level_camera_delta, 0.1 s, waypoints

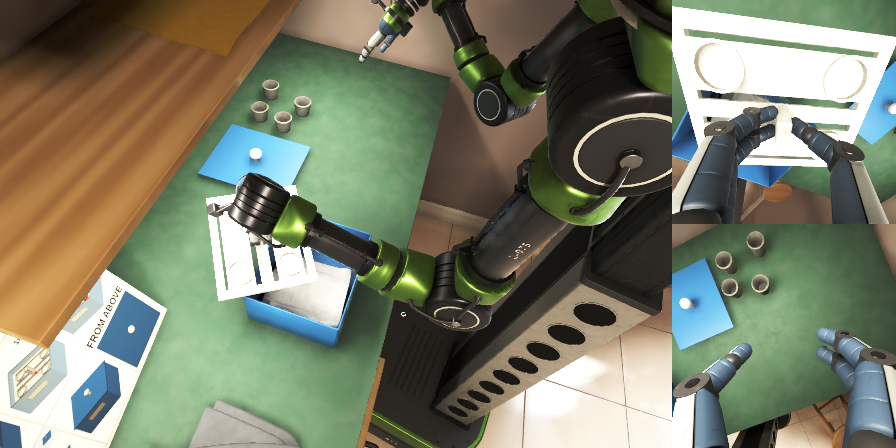R 156 670 1050, -34 92 20, 58 4 81, 71, tips 0 -45 146, 12 44 147, -12 43 147. L -95 732 496, -3 99 13, -25 -14 96, 10, tips 0 13 144, 12 -15 147, -12 -15 146. Base. Camera 934, 7 81 58, 100 -9 0

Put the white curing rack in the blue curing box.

R500500500500500500501t500500500i500500500m500500500 L536501492498522496490t500482492i500520491m500518492 B500501500
